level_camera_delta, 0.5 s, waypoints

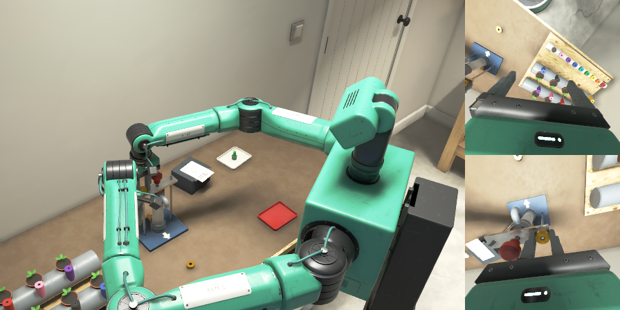R -217 1114 1228, 0 100 0, -75 0 -66, 28. L -213 996 916, 0 100 0, -41 0 -91, 110. Base. Camera 1346, 4 61 79, 100 -7 0

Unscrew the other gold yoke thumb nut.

R501500502500438500472 L500500500500500500500 B500500500
